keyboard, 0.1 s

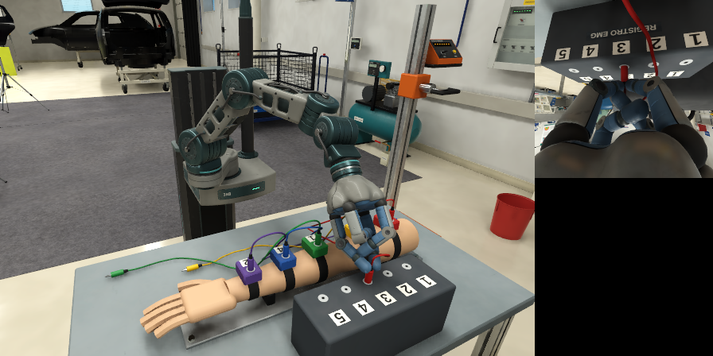R 192 383 476, 19 71 -68, 82 -49 -29, 0, tips 0 -12 160, 16 0 160, 0 -11 131, 24 0 98. Base. Camera 552, 0 42 91, 100 -1 0

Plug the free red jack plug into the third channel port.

> thumb 0 -19 9
